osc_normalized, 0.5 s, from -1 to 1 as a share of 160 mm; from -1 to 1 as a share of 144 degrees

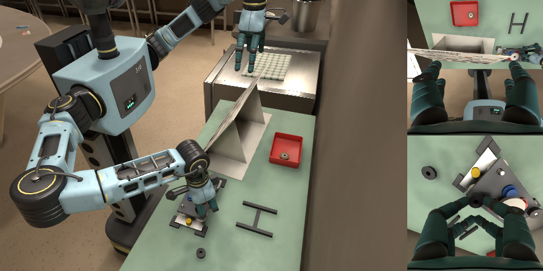R 461 -228 74, 8 8 -99, -68 74 0, 19, tips 19 -16 130, 19 19 131, -19 6 127, -19 -6 127. L 491 88 402, 0 0 -100, 0 -100 0, 112, tips 19 66 131, 19 -66 131, -19 -66 131, -19 66 131. Base. Camera 640 -609 729, -30 68 -67, 93 37 -5

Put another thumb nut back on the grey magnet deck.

[0.005, 0.002, 0.006, 0.000, 0.000, 0.000, 0.92, 0.000, 0.000, 0.000, 0.000, 0.000, 0.000, 0.000, 0.000, 0.000, 0.000, 0.000, 0.000, 0.003, 0.001, -0.001, 0.000, 0.000, 0.000, -1.00, 0.000, 0.000, 0.000, 0.000, 0.000, 0.000, 0.000, 0.000, 0.000, 0.000, 0.000, 0.000, 0.000, 0.000, 0.000]
